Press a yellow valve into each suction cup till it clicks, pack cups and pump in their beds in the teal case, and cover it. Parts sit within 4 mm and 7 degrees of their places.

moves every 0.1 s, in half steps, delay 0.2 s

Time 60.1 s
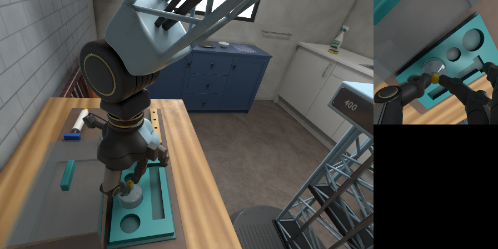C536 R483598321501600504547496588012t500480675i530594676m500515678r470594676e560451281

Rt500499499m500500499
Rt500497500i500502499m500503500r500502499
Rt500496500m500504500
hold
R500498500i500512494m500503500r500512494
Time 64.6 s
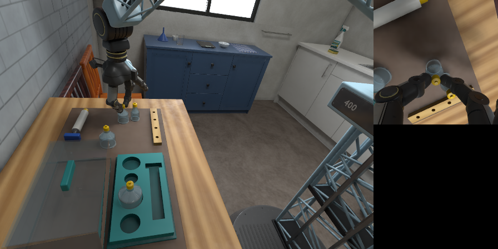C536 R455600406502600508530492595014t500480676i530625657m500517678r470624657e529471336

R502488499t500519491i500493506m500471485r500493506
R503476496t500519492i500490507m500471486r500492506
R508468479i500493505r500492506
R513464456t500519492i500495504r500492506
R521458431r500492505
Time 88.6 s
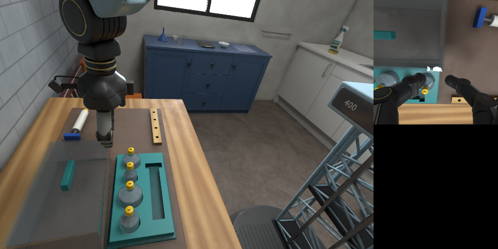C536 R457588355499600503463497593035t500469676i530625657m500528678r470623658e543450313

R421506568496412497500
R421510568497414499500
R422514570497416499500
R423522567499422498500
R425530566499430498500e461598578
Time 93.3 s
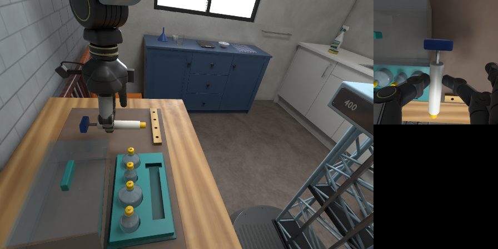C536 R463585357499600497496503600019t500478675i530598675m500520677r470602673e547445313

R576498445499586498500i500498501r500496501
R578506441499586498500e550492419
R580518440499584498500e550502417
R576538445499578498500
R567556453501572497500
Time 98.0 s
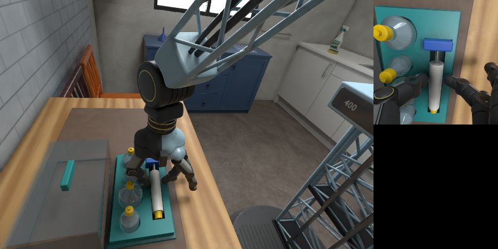C536 R496608333498600499598502522028t500474676i530602673m500525677r470601673e558455281

Rt500504500m500496500
Rt500504500m500495500
Rt500504500m500499500
Rt500499500
Rt500502499i500499501m500495498r500499501
Rt500504498i500495505m500492497r500494505
Ri500493506r500493506
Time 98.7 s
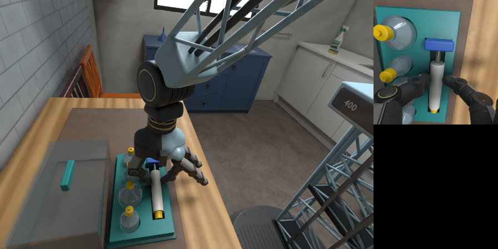C536 R496608333499600499598502522021t500478676i530625657m500522678r470624657e558455281

Rm500493498r500492506
R501500497i500496504r500492506
Rr500492506
Rr500493505
R500500500t500501500m500499500r500497502
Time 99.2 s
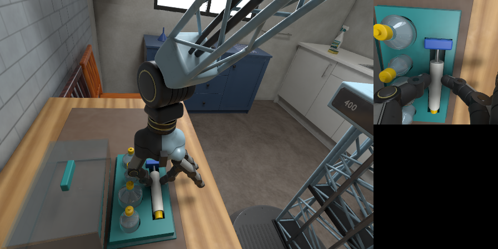C536 R496608332498600499598502522012t500481674i530615665m500516676r470614666e558455281

Rt500496501i500504497m500504501r500505496
Rt500492502i500507494m500509502r500513491
Rt500490502i500508493m500510502r500513490
Rr500510492
Rm500505501
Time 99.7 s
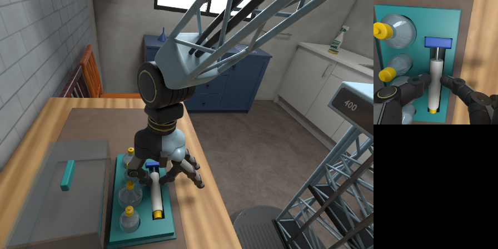C536 R496608332498600499598502522021t500477675i530621660m500521677r470620661e558455281

Rr500502498
R500502500t500498500m500503501
Rm500503501
Rt500499500m500503501
Rm500504501
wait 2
R500490500t500503500m500499501
R500476500t500503499i500499501m500497499r500499501
R500460500t500506498i500494505m500491497r500495504
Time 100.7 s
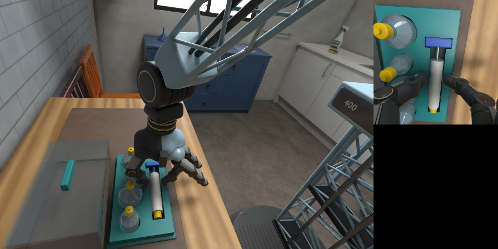C536 R496608332499600499598501522030t500472676i530625657m500525678r470625657e559454281

R497450499t500508498i500493506m500487496r500493506
R478448495t500499500i500501499m500502501r500501499
R456452490t500501500i500502498m500500501r500502499e507500490
R432454481501500497500t500497501i500505496m500506502r500505496
R415454478500498496500m500503501
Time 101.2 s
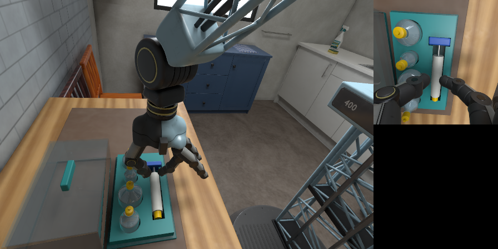C536 R493596331498600499598502522018t500477675i530621660m500518676r470621660e563449280

R406458478500498496500
R403460477500498496500
R404464474501498497500r500502498e467542509
R407468475501498497500e464546512
R416478480
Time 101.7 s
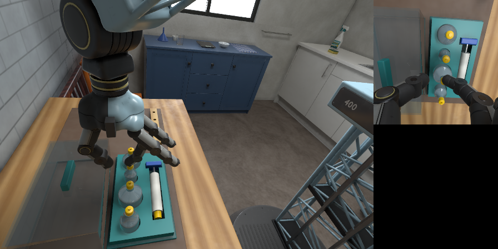C536 R469585326503600500597497523024t500476675i530625657m500522678r470623659e556457281

R428486483500500500500r500503497
R450496488
R472504491498500501500
R488504497
hold
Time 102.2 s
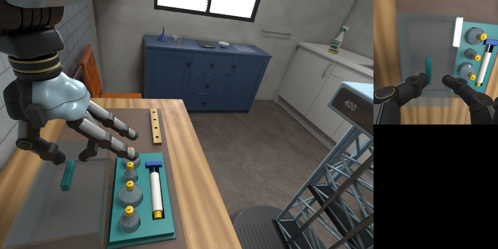C536 R451581321505600502597495523024t500475675i530625657m500522678r470622659e548467286

hold
hold
R500500500
hold
R500502500
R498518496
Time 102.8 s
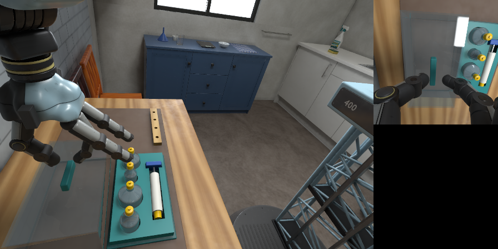C536 R450581321505600501597495523024t500475675i530625657m500522678r470622659e548467286

R497532493500498500500
R497538495
R497534499
R498526501
R500520500t500501500m500499500r500502498
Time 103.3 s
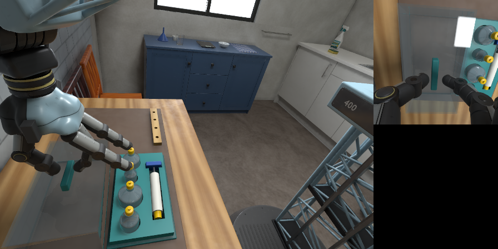C536 R449588320505600501597495524024t500475675i530625657m500522678r470622659e546471286

R502512499t500504500m500496500
R500506500
Rm500496500r500503497
R500500500t500504500m500496500
Rm500496500
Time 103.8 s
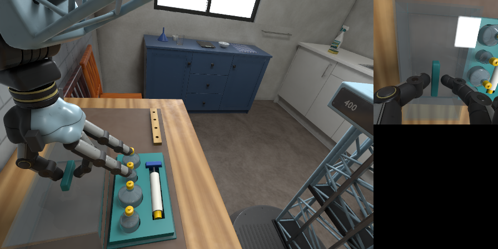C536 R449592320505600501597495524017t500479675i530625657m500519678r470621660e546473286

Rt500504500m500496500
Rt500499500m500496500
Rt500503499m500494498
R501498502t500513494i500497503m500478490r500501499
R501488502t500524489i500493506m500466481r500497503
R500472500t500527486i500491508m500462477r500493505e506490495
R503448501t500527487i500492507r500492506
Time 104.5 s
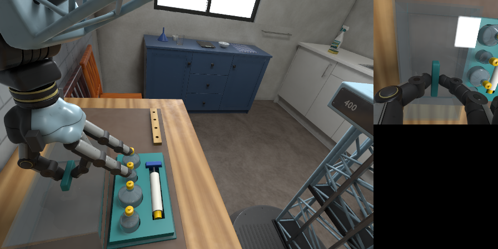C536 R449591320505600501597495524008t500482675i530622659m500513677r470619662e546472286

R510432502i500492506r500492506
R531418510500502500500i500492506m500462477r500492505
R553414515i500494504r500493505
R575426518i500494504r500496503e556426483
R588444523502502499500i500497502r500496503
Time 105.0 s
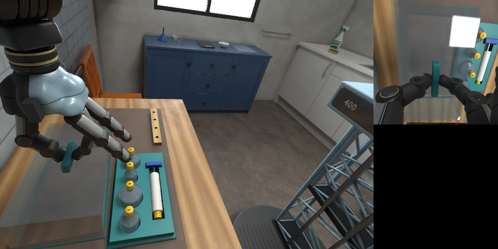C536 R455573321504600500597496524007t500483675i530610669m500513677r470607670e553459284

R598466525i500497502r500500499
R600478526501502497500
R591492524
R574504521501502497500e534470493
R550512512e520488491
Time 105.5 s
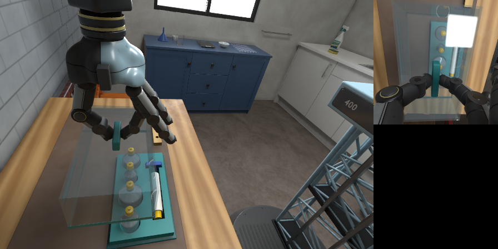C536 R480564327503600500597496522007t500483675i530606672m500513677r470602674e569441281

R528512507e508498494
R512508503
hold
hold
hold
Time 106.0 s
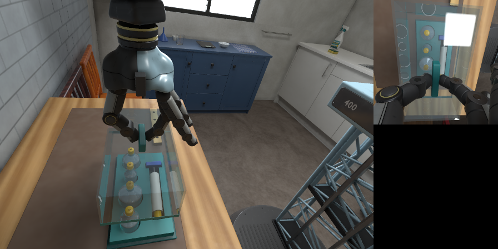C536 R487567329504600501598496521007t500483675i530606672m500513677r470601674e572439280

R499514503500500496500
R497532504501498493500
R496548502
R498554501
R502552499
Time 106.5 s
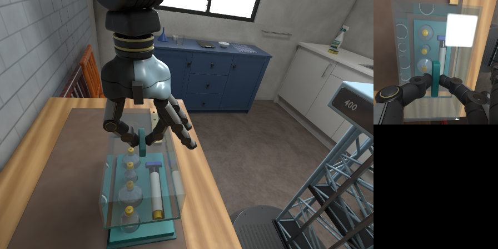C536 R487573329508600502597492522007t500483675i530606672m500513677r470601674e568444280

R500546500
R500538500
R501528502e489520496
R502518499
R502514499
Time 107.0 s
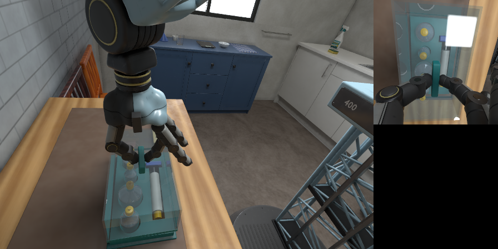C536 R487585329508600501597492522007t500483675i530606672m500513677r470601674e563450279

R500514500
R500514500
R500512500
R500510500
hold
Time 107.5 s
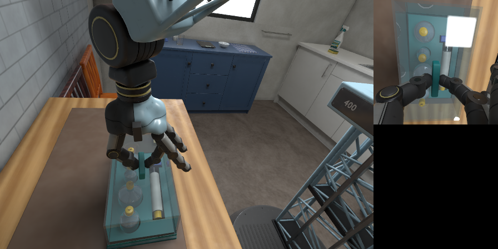C536 R487589329508600501597492522007t500483675i530606672m500513677r470601674e562452279

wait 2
Rt500513495m500479491r500503498
Rt500499500m500499500r500501500
Rm500501500
hold
Rt500500499m500500499
Rt500499500i500501499m500501500r500501499
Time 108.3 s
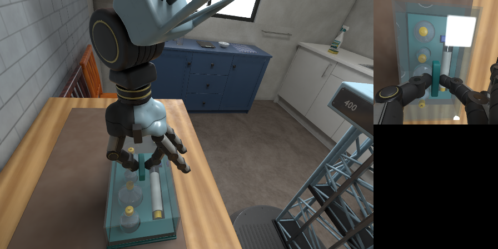C536 R487590329508600501597492522011t500481675i530606672m500515678r470601675e562453279

Rt500494500i500504497m500506500r500505497
Rt500489501i500511492m500511500r500514491
Rt500488501i500513491r500517488
R500498500t500489501i500513490m500505500
R500492500t500491501i500509492r500509493
R500482500t500493501i500506495r500507494
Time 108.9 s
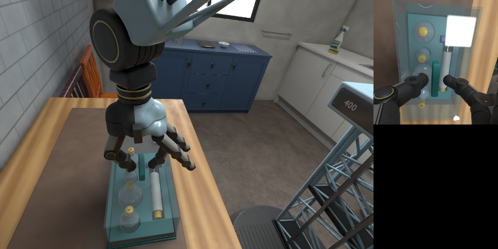C536 R487590329508600501597492522032t500471675i530618663m500526678r470617664e562453279

R500464500t500501500i500504496
R500448500t500505500r500503497
R500432500r500503497
R501424502e527466501
R501424502i500503497r500504496
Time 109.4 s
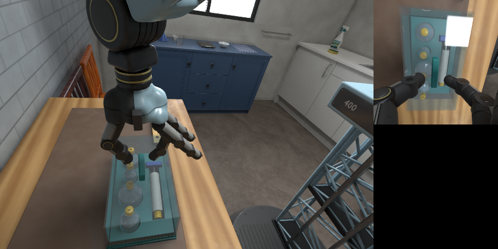C536 R487581329508600501597492522033t500469676i530621660m500526678r470622660e564448279

R500432500t500501500i500503497
R500450500i500503497
R498470501i500503497
R500488500i500503497r500505496
hold
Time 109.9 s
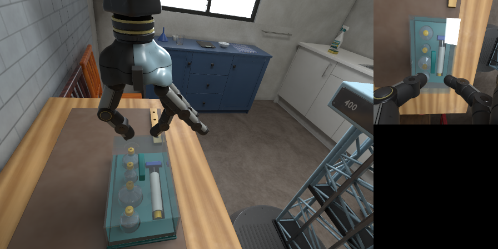C536 R487563329507600501597493522031t500472676i530617663m500526678r470622660e572439280

Rr500503497
Ri500506495
Ri500506495
hold
Ri500505496
